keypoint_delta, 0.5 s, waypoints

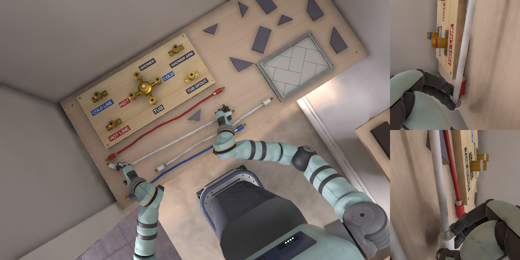R 134 1121 170, 49 79 37, -53 -7 85, 12, tips 15 26 103, 19 51 107, 4 50 104. L -280 1102 -74, -59 79 -17, 37 7 -93, 45, tips 13 -10 104, 19 -72 105, 4 -64 106. Base. Camera 1147, 0 100 9, 100 0 0

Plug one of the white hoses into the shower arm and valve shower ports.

R503501502494499511507501490t498515495i498487496m500495498 L497499498497499505501500497t500501501i496521497m501480500 B500500500
